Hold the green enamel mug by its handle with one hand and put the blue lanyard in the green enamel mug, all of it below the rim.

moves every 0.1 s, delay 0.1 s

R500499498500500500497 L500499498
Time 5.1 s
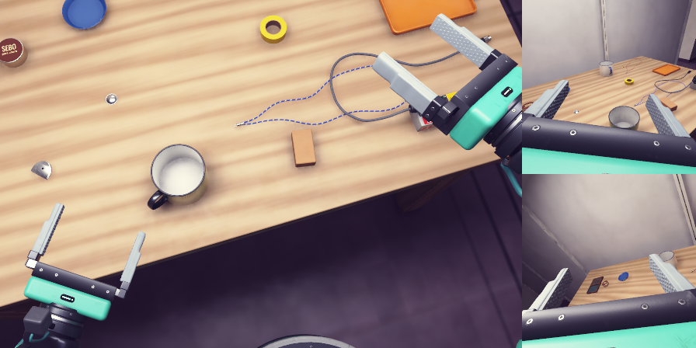C575 R541637328431507572568539562110e638703295 L442695287528508596593523471110e441769186

R498503499500499499500 L500500499
R494509501501497498493 L499502500499501500492
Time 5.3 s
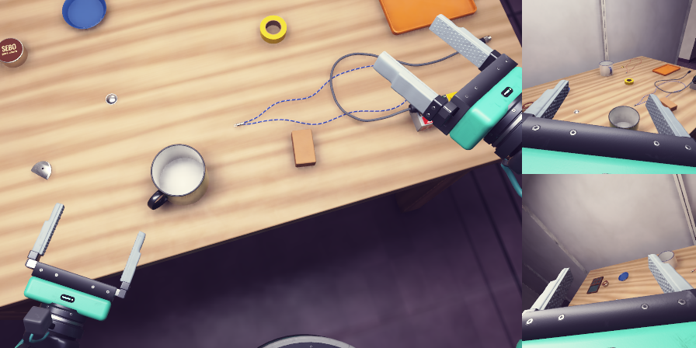C575 R541637328431507572568539562107e638703295 L442695287528508596593523471110e441769186

R488520504501494496500 L499504501498502500500
R483531507501491493491 L499506501496502500492
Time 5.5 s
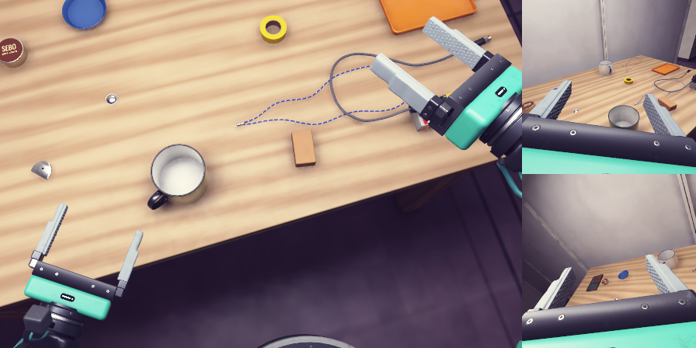C575 R539640329429508570567538564100e639704294 L442696288529509595593523470102e440769186

R479540509502488491500 L500509503495502501500
R477544510502486490492 L499511504494503501491
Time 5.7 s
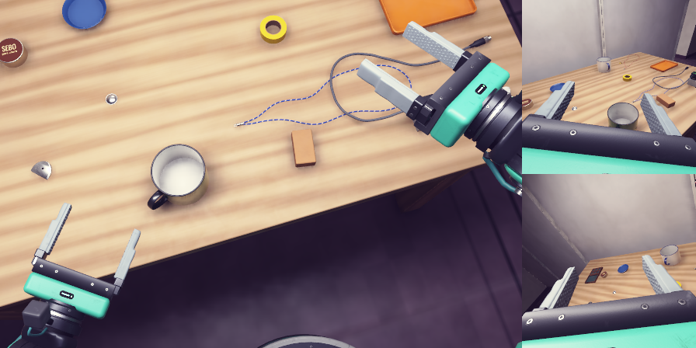C575 R535647331425512565564533569091e639708292 L442698288530512595592522468094e439768186

R475548510502485489500 L499513504493504501500
R474548510503485489492 L499515505492505501490
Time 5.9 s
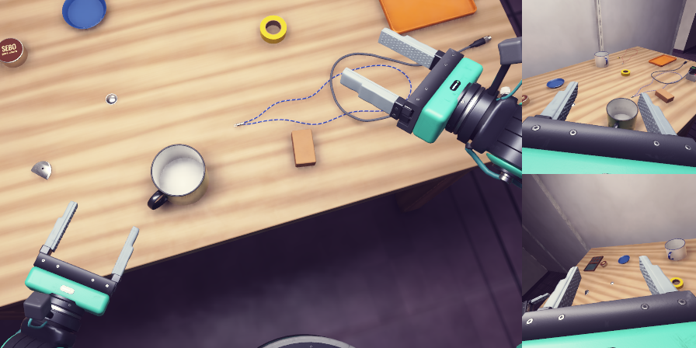C575 R530657334419517557559528576083e640712290 L442700290533516593591521464085e438768187

R474549510503485489500 L500517505492505501500
R476548510502485489491 L499517505491505501491
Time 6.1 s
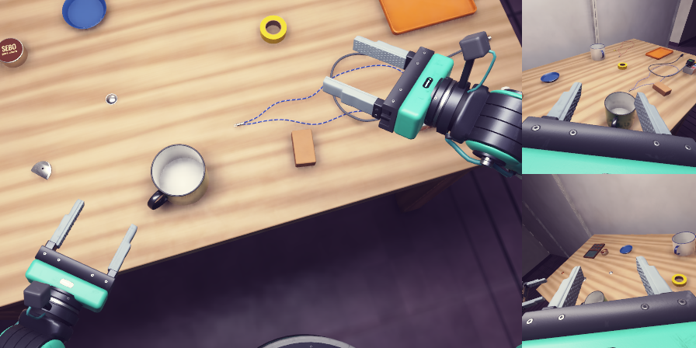C575 R525668336415523548552521582075e640715289 L442704291536522591589520460075e435766187

R476549510502485489500 L500518505491505501500
R476548510503485489491 L500518506491505501493
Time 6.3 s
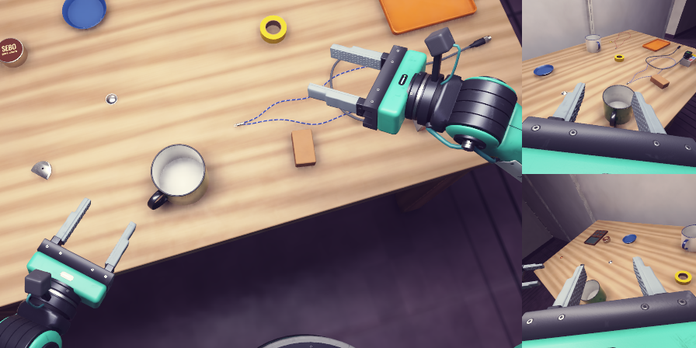C575 R520678339413529539545517588066e638717289 L442708292539528588588517455066e433765188

R476549510502484488500 L500520506491505501500
R476548510502485488492 L500519505491505501493
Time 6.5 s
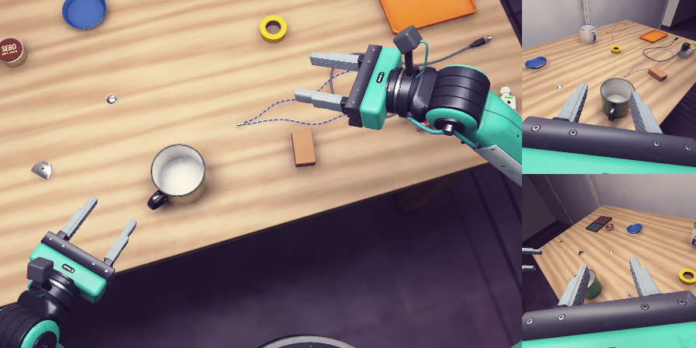C575 R515689341411536530536511593057e635719290 L442712294542534584586515451059e431764189

R476548510503485489500 L501520504491505501500
R477548510503485489493 L501520504491505501495
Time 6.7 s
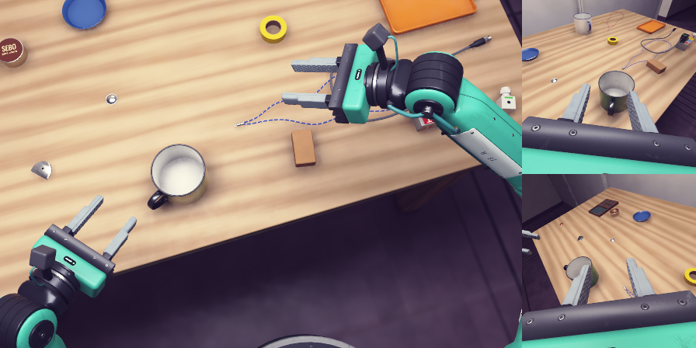C575 R510700344412543520526508596049e630722293 L442716295545540580584512447052e430763189

R478548509502486489500 L502521504491505501500
R479547508502487490496 L503522505491505501500
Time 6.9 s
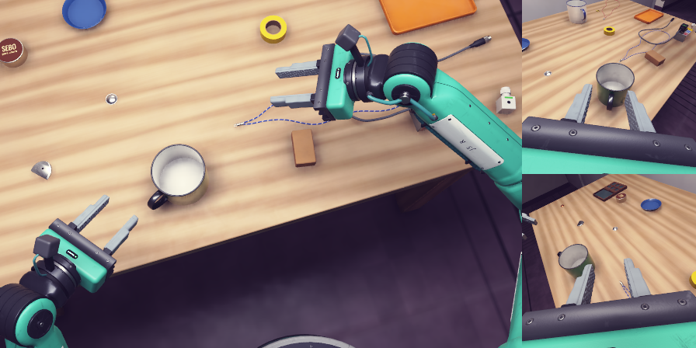C575 R505710346414550512516504599042e624724295 L443721296547545576582509443047e428762190

R481547507502488491500 L503521504492505501500
R482547505502488491500 L503519503493504501500
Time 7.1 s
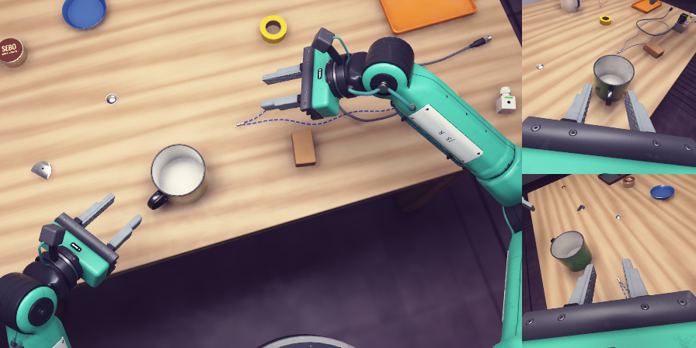C575 R501721348417555504506502600038e618726297 L443726298550550571580506440047e427761191

R484545503502490492500 L503517502494503500500
R486541501502492494500 L502514501495503500500
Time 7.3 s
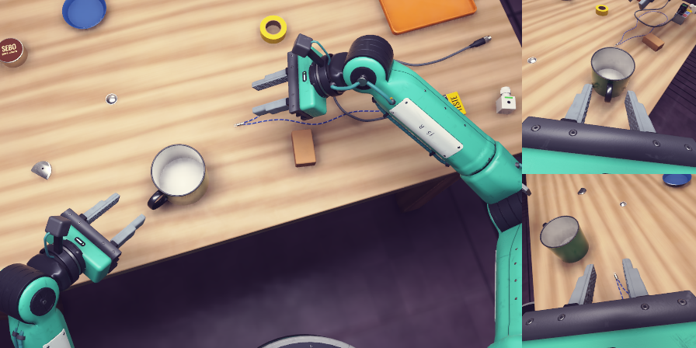C575 R497731350420560498498501600038e613727298 L444730299551554567578503437047e427760192

R490533499501494495500 L502510500
R493523498501496497497 L502507500498501501500
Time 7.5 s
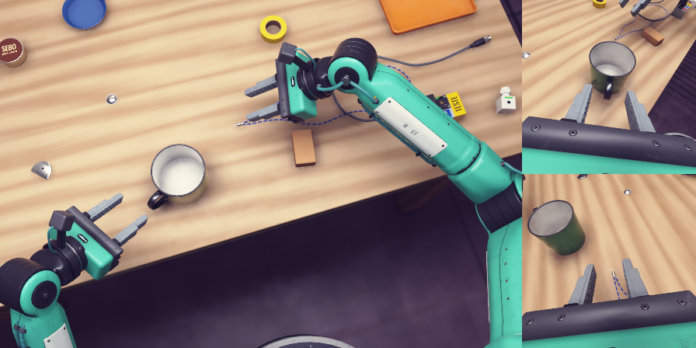C575 R495740350423564494492500600038e608729298 L445733299553556564577501436047e427760192

R497513498501498498497
L501500499499501500500
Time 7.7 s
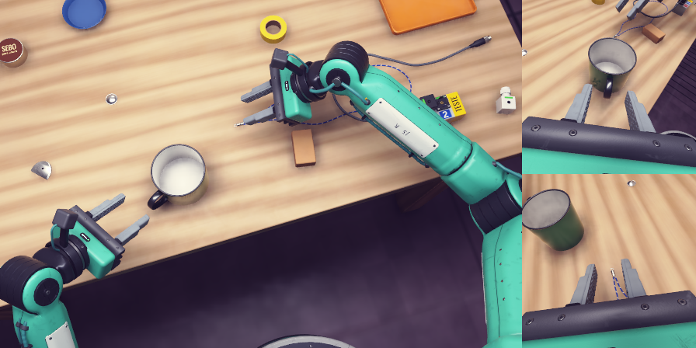C575 R493744350425565492490500599035e606730298 L445734299553557563576500435047e427760192

R500499499
hold
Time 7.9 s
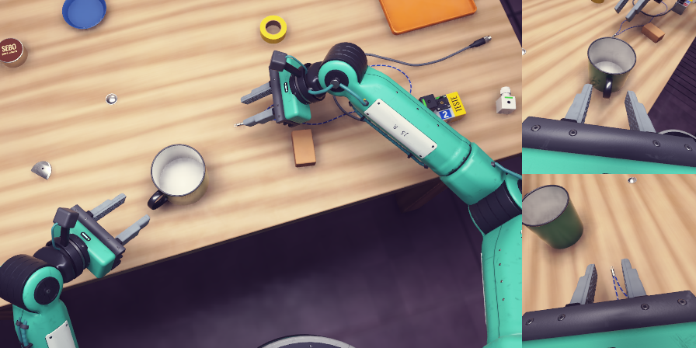C575 R494745350425566492490500599035e606731298 L445734299553557562576500435047e427760193

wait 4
R500498498 L499499498
hold
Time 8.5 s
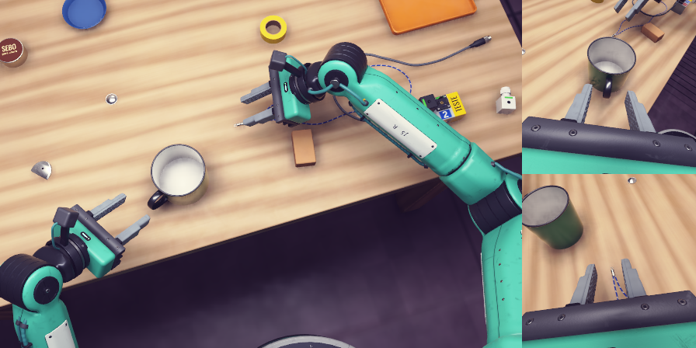C575 R494745350425566492490500599035e606731298 L445734299553557562576500435047e427760193

R500498498 L500498498
hold
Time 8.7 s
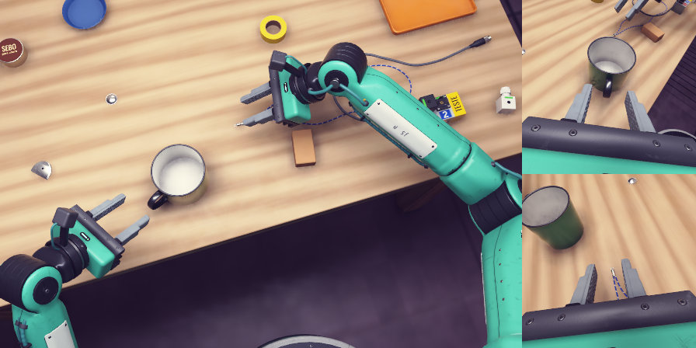C575 R493745350425566492490500599035e606730298 L445734299553557562576500435047e426760193

hold
R500500499 L500501499500500500496
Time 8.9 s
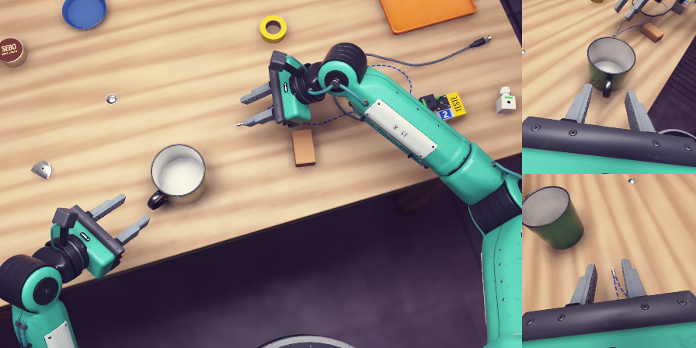C575 R493744350425566492490500599035e606730298 L445734299553557562576500435047e426760193

R498504499 L502506501
R495511498500500500493 L505513504500499500496
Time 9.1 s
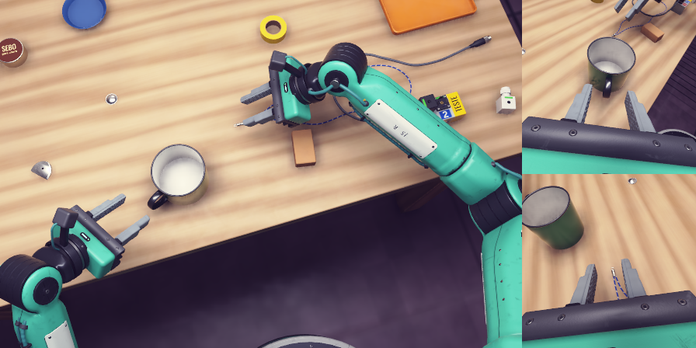C575 R493745350425566492490500599035e606730298 L445734299553557562576500435044e427760193

R492520497 L509522507
R490525497 L512529510
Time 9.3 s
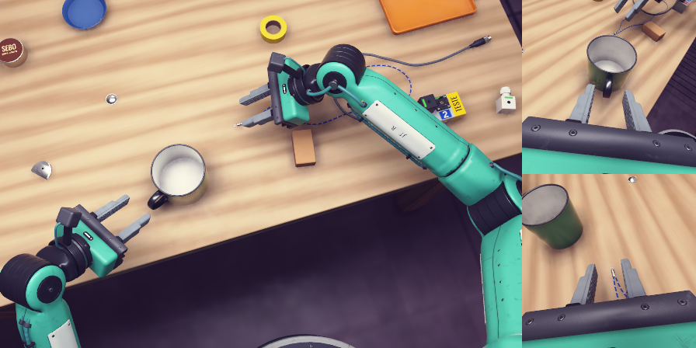C575 R493747349425566492490500599028e605731298 L446737300553558562576500435040e428761192

R491526498e488513494 L512529511
R493522498 L511524511
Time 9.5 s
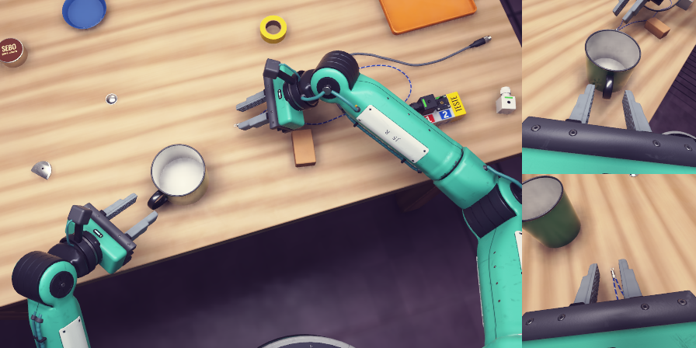C575 R491752349425566492490500599028e604733297 L448743302553558562576500435040e431763191

R495517498 L509517510
R497512498 L508512507501499500497
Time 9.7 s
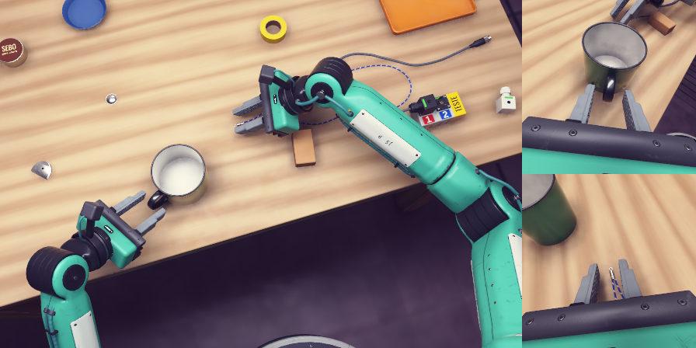C575 R489758349425566492490500599028e601737295 L451750306553558562576500435040e434764191

R499505498 L504506503
L501502500500500500500
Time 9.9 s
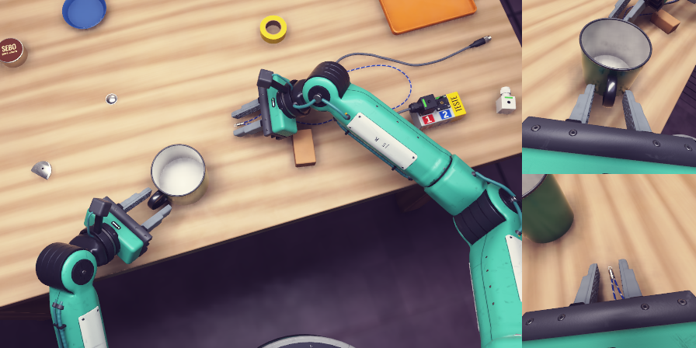C575 R488760349425566492490500599028e601737295 L453751307553557563577500436039e435764191

R499503499
R499503499500500499472 L500499500500500500463
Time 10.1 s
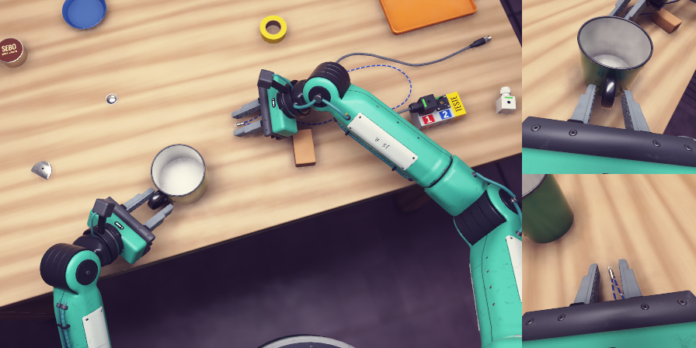C575 R488760349425565492490500599028e601737295 L453752307553557563577500436037e435765191

hold
L500499499
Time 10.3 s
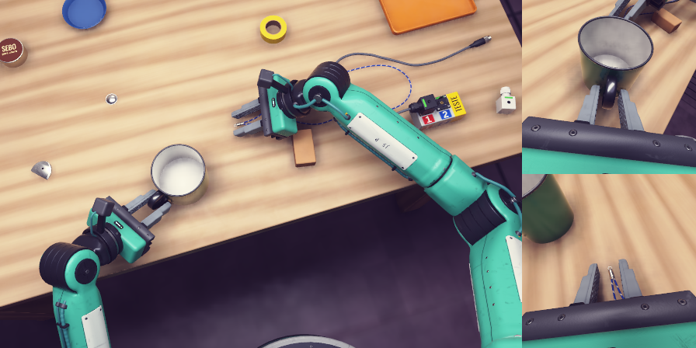C575 R488760349425565492490500599027e601737295 L453752307553557563577500436016e435764192

R499503500500500500500
hold
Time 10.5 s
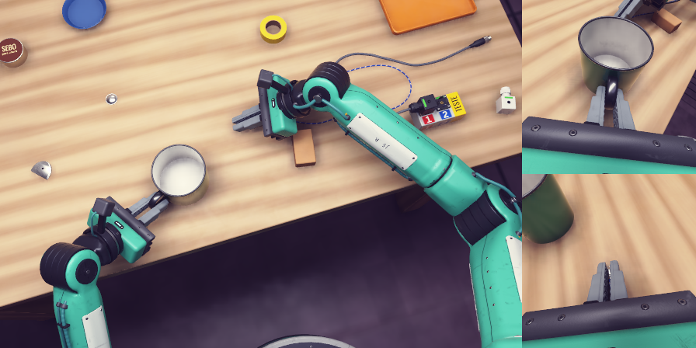C575 R488760349425566492490500599005e601737295 L453752307553557563577500436012e435765192

hold
R500496499
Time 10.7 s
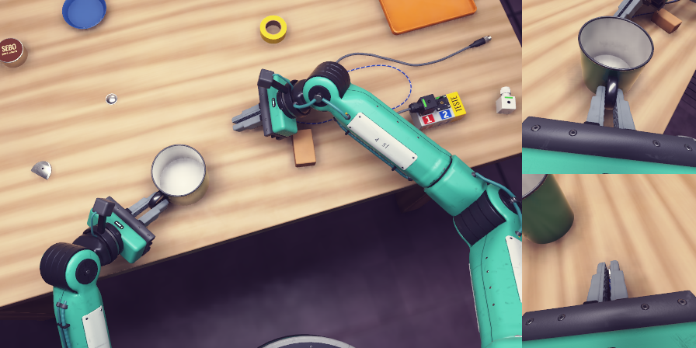C575 R488760349425565492489500599005e601737295 L453752307553557563577500436012e435765192

R500487499
R499469499
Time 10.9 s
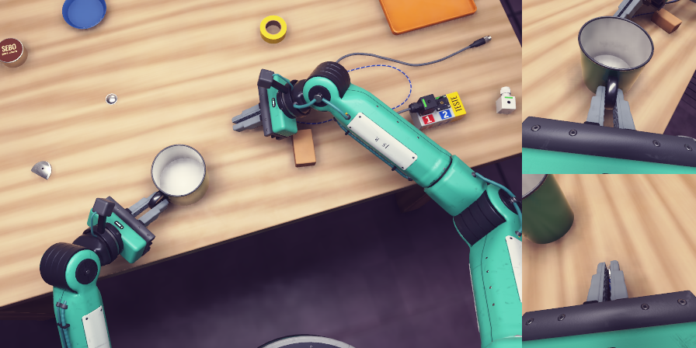C575 R488760349425565492489500599005e601737295 L453752307553557563577500436012e435765192

R500453498501501500500
R501442499501503501500
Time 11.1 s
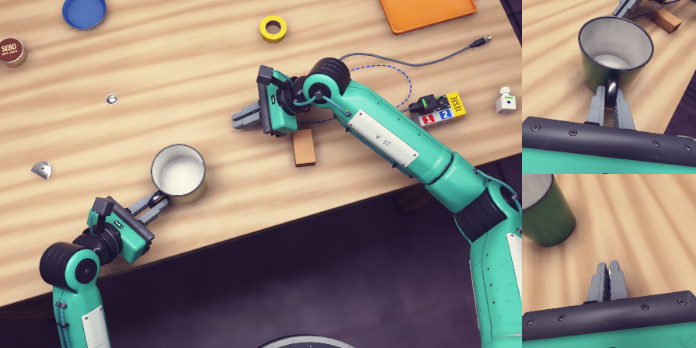C575 R488755349425565492489500599005e601735297 L453752307553557563577500436012e435765191

R501438499500504501500
R500434500500505502500
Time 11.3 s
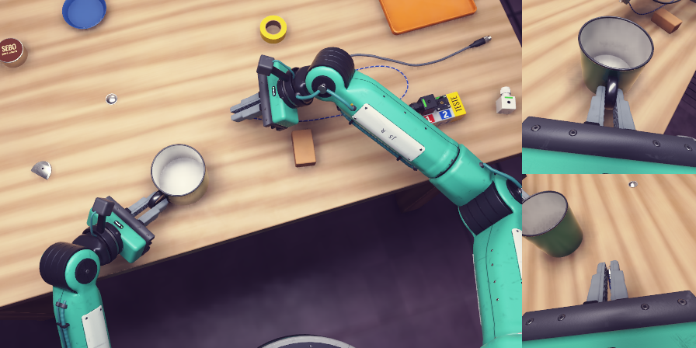C575 R488743349424565494492499600005e602731299 L453752307553557563577500436012e435765191

R499435499500506502500
R497438498500507502500e492481512
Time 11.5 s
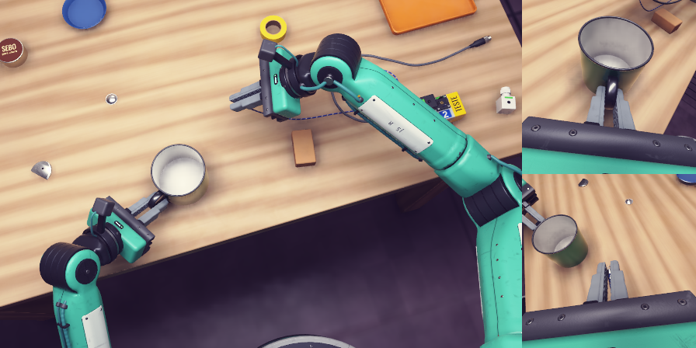C575 R488730349424564497495499600005e602726302 L453752307553557563577500436012e435765191

R494443496501506502500
R489449494501506502500
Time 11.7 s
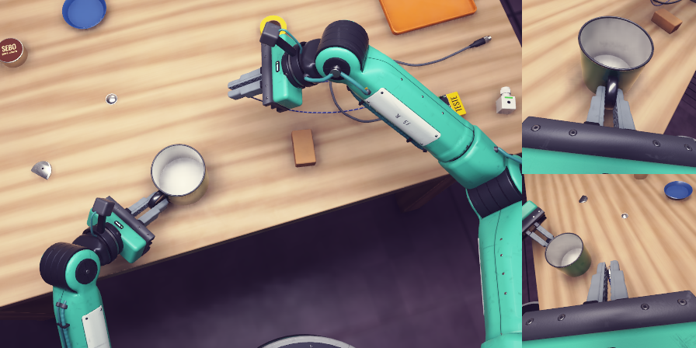C575 R488717349423563501500499600005e602722305 L453752307553557563577500436012e435765191

R486456493500506502500
R485465492500507502500
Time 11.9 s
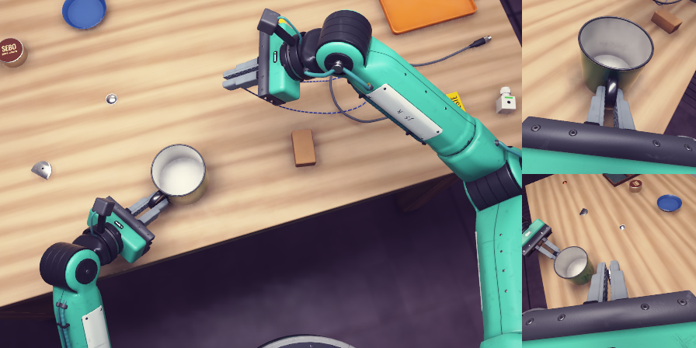C575 R486706348422562504505499600005e599718307 L453752307553557563577500436012e435765192

R486471492501507502500
R489475494501506503500
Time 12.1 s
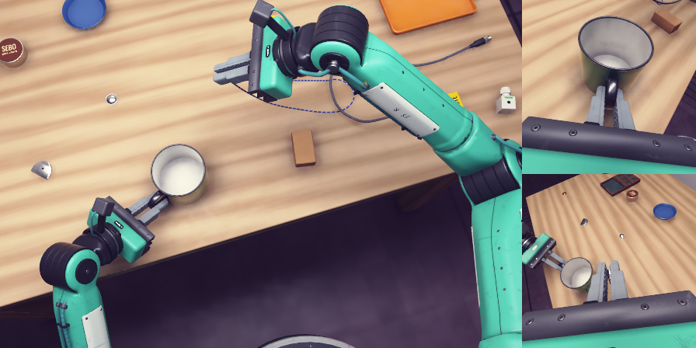C575 R483698347421561508510499600005e596715309 L453752307553557563577500436012e435765192

R493478497501506503500
R497479498501507502500
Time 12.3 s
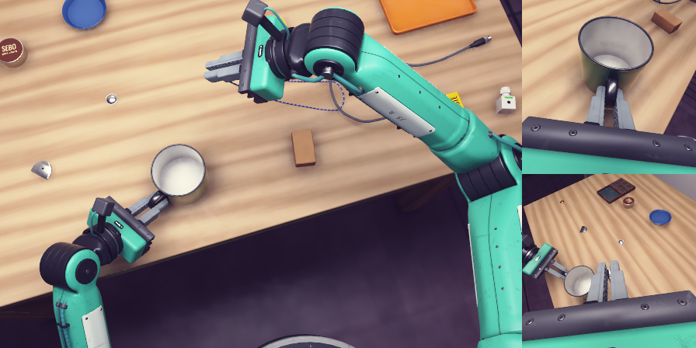C575 R480693346421559512514499599005e594713310 L453752307553557563577500436012e435765192

R499479498500507502500
R500478499500506502500
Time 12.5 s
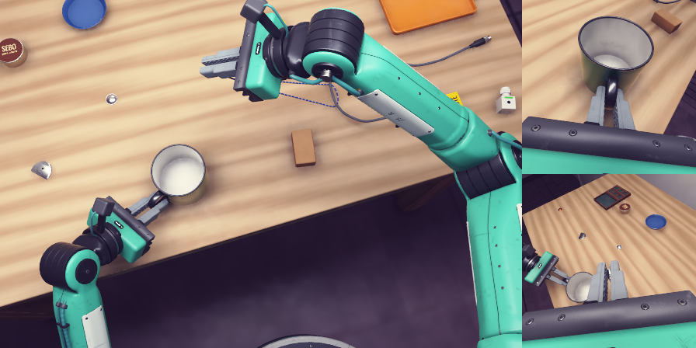C575 R479689346420558517519498598005e593711310 L453752307553557563577500436012e435765192

R501478500501506502500
R500477500501506502500
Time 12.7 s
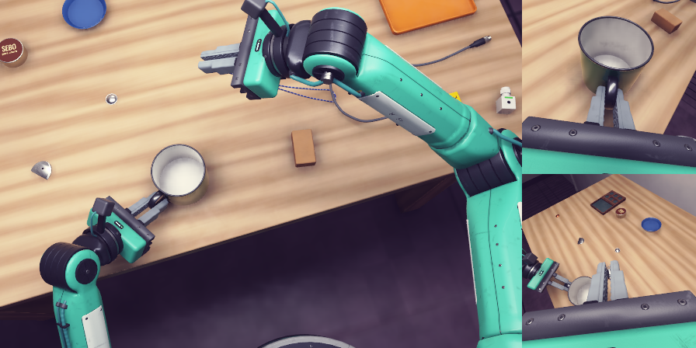C575 R479684346420557520524499597005e593709311 L453752307553557563577500436012e435765191

R500474500501507502500
R500472499500507502500
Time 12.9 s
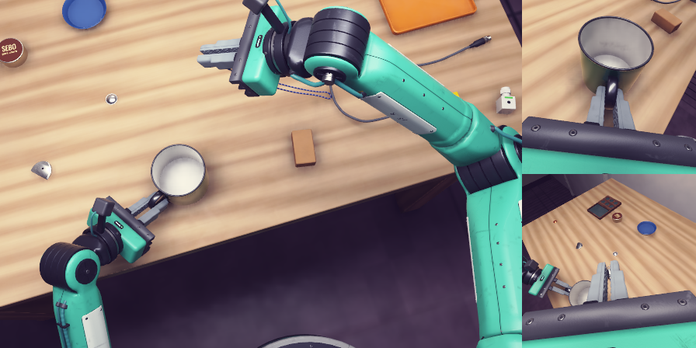C575 R479680346420556524528498596005e592707312 L453752307553557563577500436012e435765191

R501470499500507502500
R500469499500506502500
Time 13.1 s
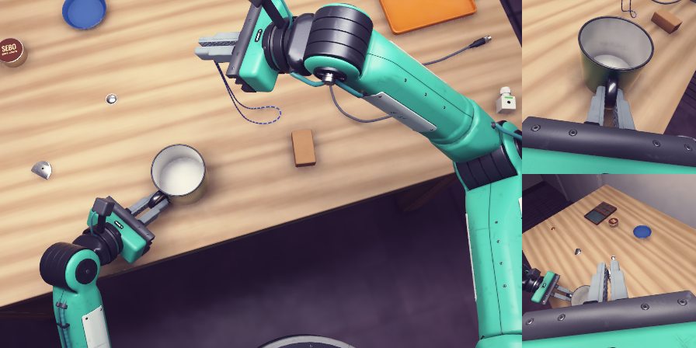C575 R479674346421554528533499594005e590704313 L453752307553557563577500436012e435765191

R499465498501506502500e486483505
R497459495501506502500e481480505
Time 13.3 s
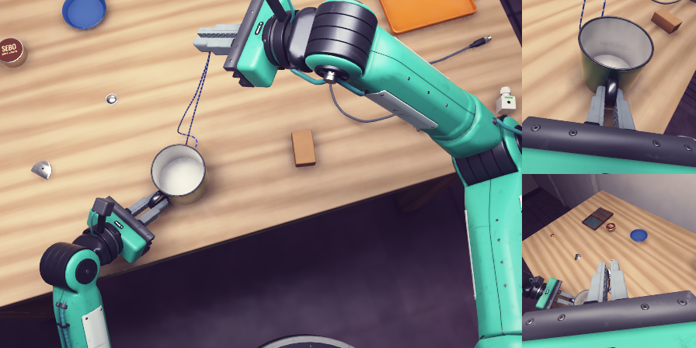C575 R480668346422553532537499593005e589701314 L453752307553557563577500436012e435765192

R494453491501507502500
R490449486501506501500
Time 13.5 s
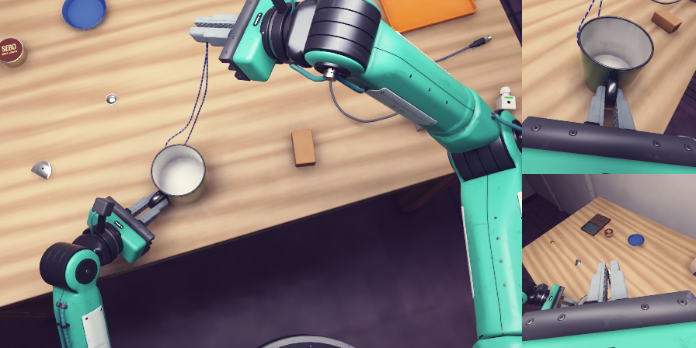C575 R479660346422552535541500591005e585697315 L453752307553557563577500436012e435765192

R487451482501505501500
R484458478
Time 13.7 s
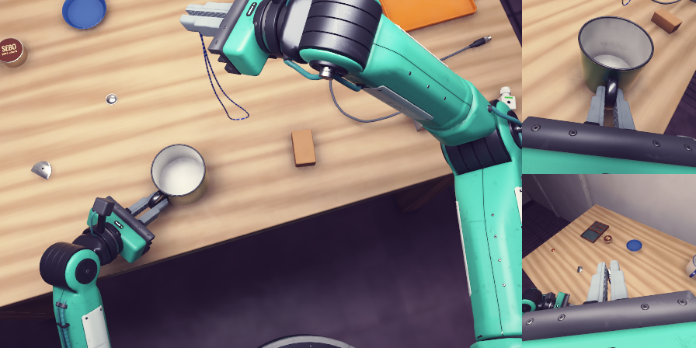C575 R476647343424551540546499589005e578686316 L453752307553557563577500436012e435765191

R482470476500502501500
R481484474
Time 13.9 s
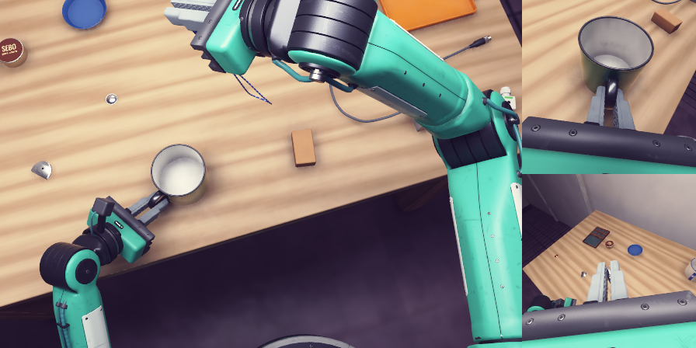C575 R474640339424550541548500588005e575683316 L453752307553557563577500436012e435765191

R481494474
R481498474
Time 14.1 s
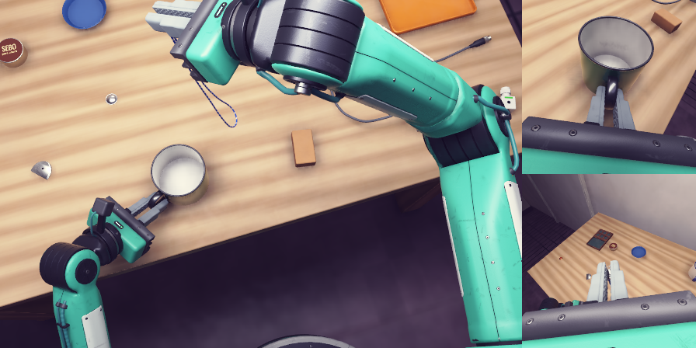C575 R470636334424550542549500587005e571679316 L453752307553557563577500436012e435765191

R482498475
R484499477
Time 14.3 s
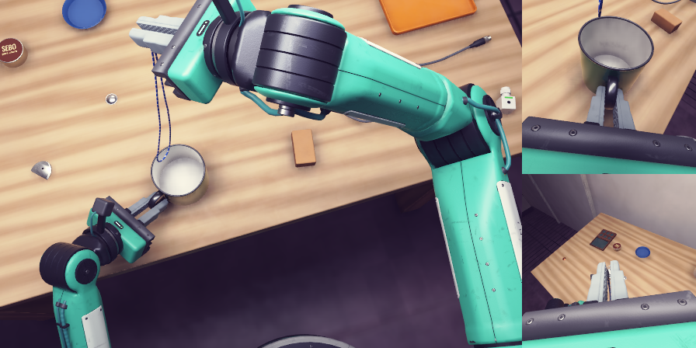C575 R466636329424550542549500587005e567678316 L453752307553557563577500436012e435765191

R487500481
R490500485
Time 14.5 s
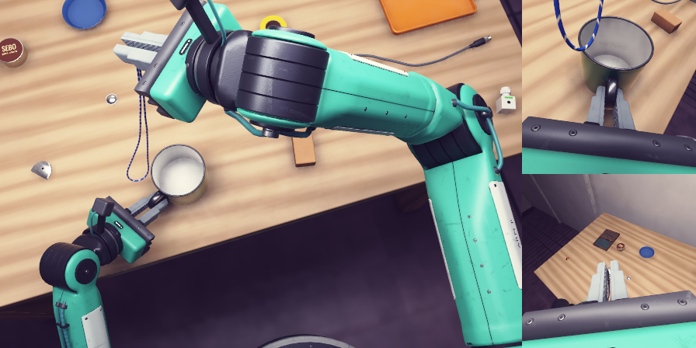C575 R462636325424550542549500587005e564677315 L453752307553557563577500436012e435765191

R493499490
R497498494
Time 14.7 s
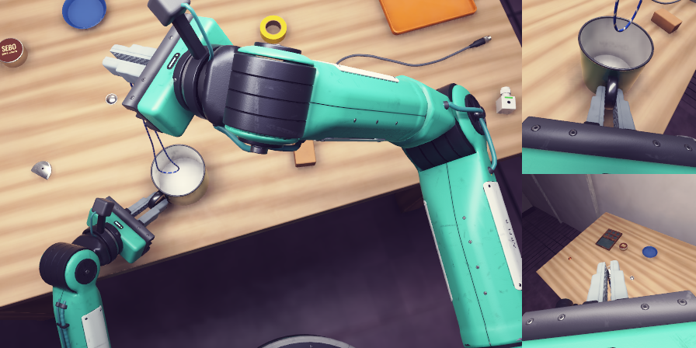C575 R460636322424550542549500587005e562676315 L453752307553557563577500436012e435765191

hold
R501499498
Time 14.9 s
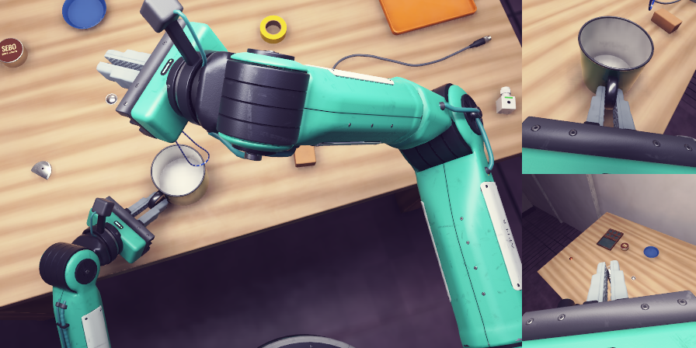C575 R459636320424550542548500587005e561676314 L453752307553557563577500436012e435765191

hold
hold
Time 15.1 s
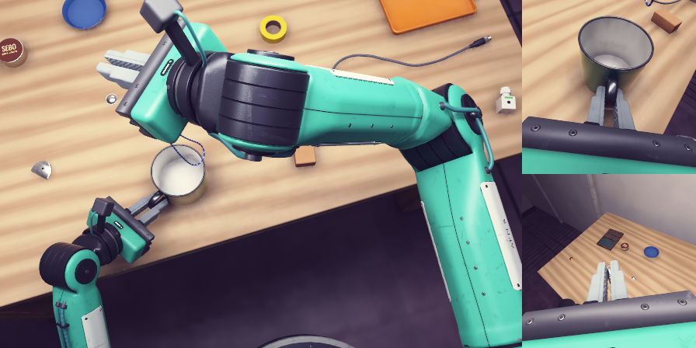C575 R459636320424550542548500588005e561676314 L453752307553557563577500436012e435765191

hold
hold
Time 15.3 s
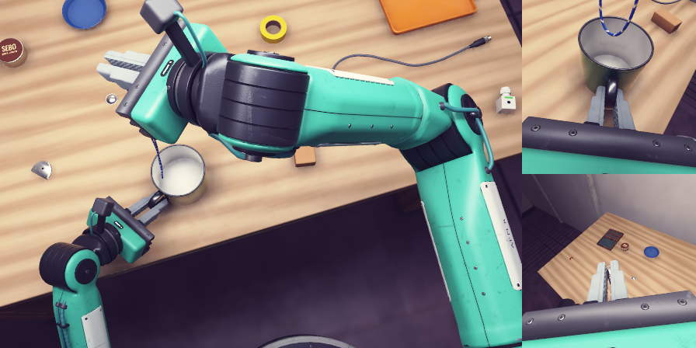C575 R459636320424550542548500588005e561676314 L453752307553557563577500436012e435765191

hold
hold
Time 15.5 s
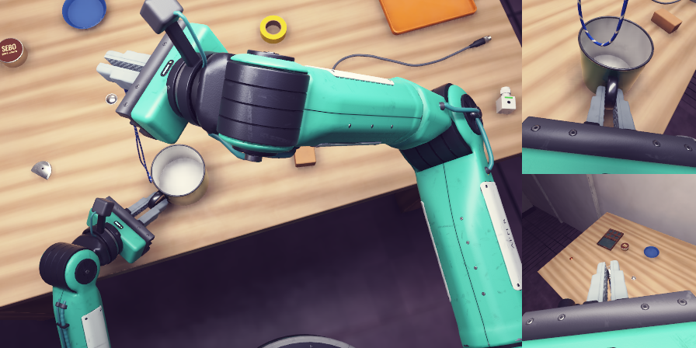C575 R459636320424550542548500588005e561676314 L453752307553557563577500436012e435765191

hold
hold
